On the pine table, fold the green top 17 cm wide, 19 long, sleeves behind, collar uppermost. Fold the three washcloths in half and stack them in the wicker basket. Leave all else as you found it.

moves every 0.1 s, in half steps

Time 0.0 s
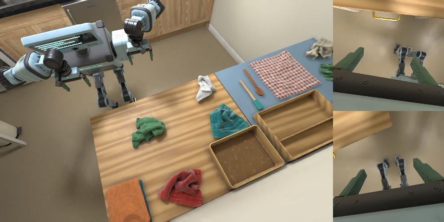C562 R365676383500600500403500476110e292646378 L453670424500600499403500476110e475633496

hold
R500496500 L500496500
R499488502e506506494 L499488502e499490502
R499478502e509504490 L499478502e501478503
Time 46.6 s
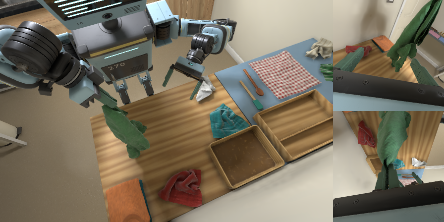C562 R455598307536593499460516590004e372584331 L500626336450539423415492552110e570635437

L446500507503522486500e495482459
L455500506503518488500e495482468
L465500506502514490500e495486474
L476502506503510493500e498490484
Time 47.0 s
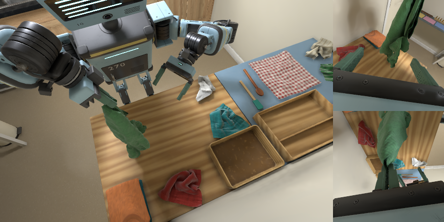C562 R455597307537593499460516590004e372584332 L490626338444545431422499563110e569631429

L486502503501506496500
L493500502
hold
hold
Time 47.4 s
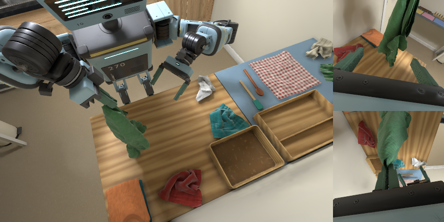C562 R455597307537593499460516590004e372584331 L488626338443547433424500565110e568630428

hold
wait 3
L478506491493506506486
L454512482489514513472
L443516475488516515500
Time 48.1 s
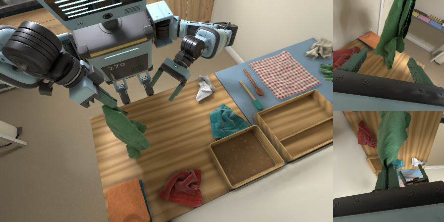C562 R455597308537593499460516590004e372584332 L483628336437541434427499568087e568633425

L445514476486514514481
L446514479485514516500
L446514479485514516485
L446514479485514516500e482532463
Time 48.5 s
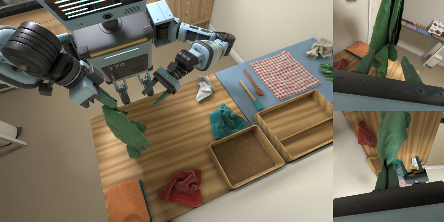C562 R455597307536593499460516590004e372584332 L472630331427527438435499576054e565641417

L446514479487516516485
L446514479487516516500
L450512480486514514500
L468508489
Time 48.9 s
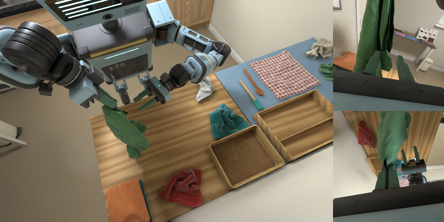C562 R455597307537593499460516590004e372584332 L460633327418512445444500583039e559649408

L489502496497502503500
hold
hold
hold
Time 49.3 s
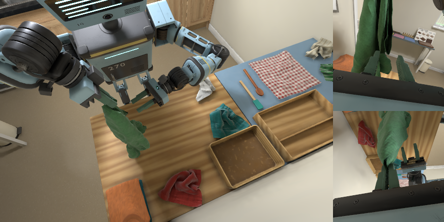C562 R455597307537593499460516590004e372584332 L459634326417510445445501584039e558650407

hold
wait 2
L497500501500500500497
L487502495499506502497
L477504489501512503500
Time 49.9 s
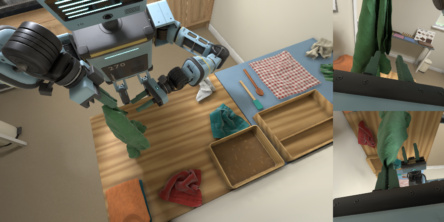C562 R455597307537593499460516590004e372584331 L458634326417510446445501584036e558651406

L472506485501514503500
L471504486499512502500
L475504488499508502500
L478500489
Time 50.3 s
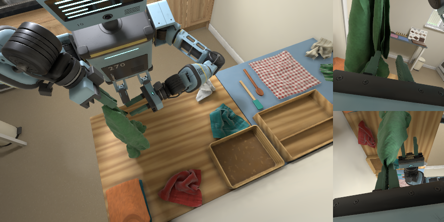C562 R455598307536593499460516590004e372584332 L452635323412509454454500589036e552656400

L478502489
L478502489
L480502490
L482502491e491490486
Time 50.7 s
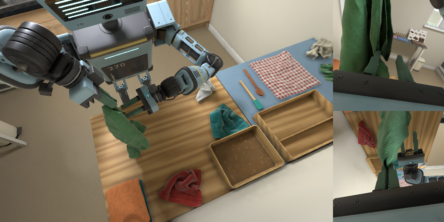C562 R455597307537593499460516590004e372584332 L448635321411509454454499589036e550656396

L490502494
hold
hold
L500500500500500500487
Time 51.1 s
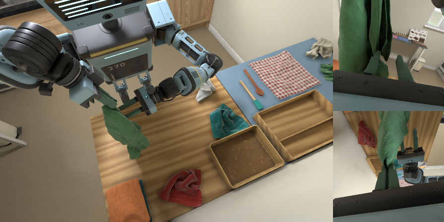C562 R455598307537593499460516590004e372584331 L446635320412509454454499589036e549655395

hold
hold
hold
L500500500500500500488
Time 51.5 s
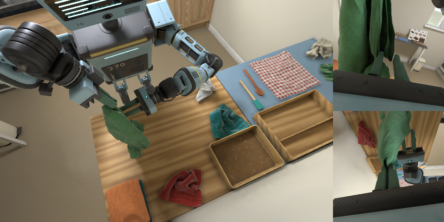C562 R455597307537593499460516590004e372584331 L446635320412509454454500589023e549655395

hold
L500500500500500500494
L500500500500500500494
hold
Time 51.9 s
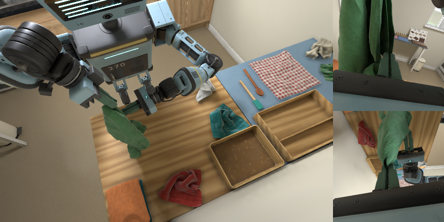C562 R455597307537593499460516590004e372584331 L446635320412509454454500589003e549655395

hold
hold
hold
hold
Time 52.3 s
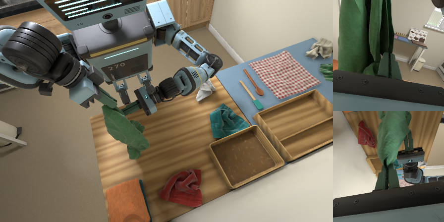C562 R455597307537593499460516590004e372584332 L446635320412509454454500589003e549655395

hold
hold
hold
hold
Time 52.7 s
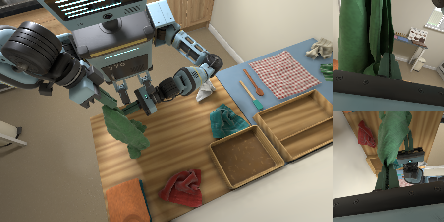C562 R455597307537593499460516590004e372584332 L446635320412509454454500589003e549655395

hold
hold
hold
hold
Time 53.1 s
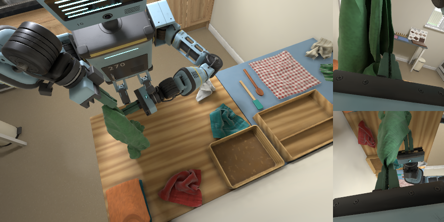C562 R455597307537593499460516590004e372584332 L446635320412509454454500589003e549655395

hold
hold
hold
hold
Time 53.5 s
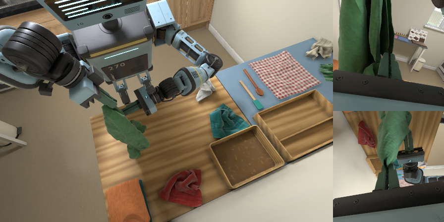C562 R455597307537593499460516590004e372584332 L446635320412509454454500589003e549655395

hold
hold
hold
hold
hold
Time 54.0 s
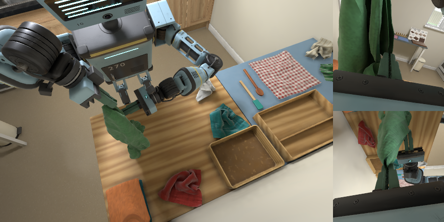C562 R455597307537593499460516590004e372584332 L446635320412509454454500589003e549655395

hold
hold
hold
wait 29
L500500500500500500513
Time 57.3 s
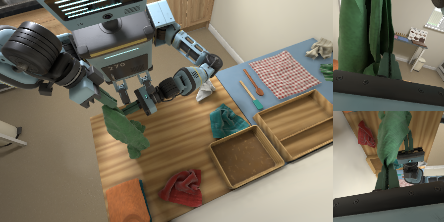C562 R455597307537593499460516590004e372584332 L446635320412509454454500589003e549655395

L501500498500500500528
L500498496
L500498496500500500523
L501500496
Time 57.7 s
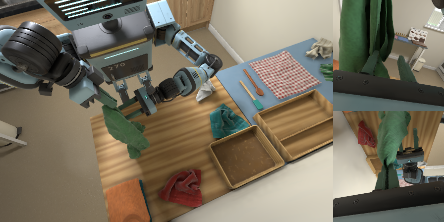C562 R455597307537593499460516590004e372584332 L446635319412509454454500589045e549655395

hold
L501500498
hold
hold
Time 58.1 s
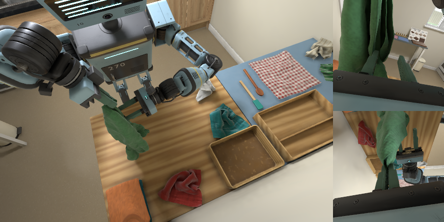C562 R455597307537593499460516590004e372584332 L446635319412509454454500589045e548655395

hold
hold
hold
hold
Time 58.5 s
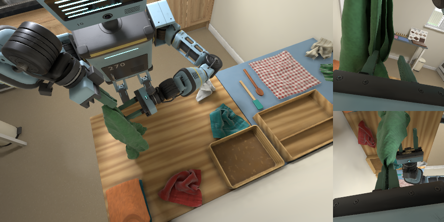C562 R455597307537593499460516590004e372584332 L446635319412509454454500589045e548655395

hold
hold
hold
hold
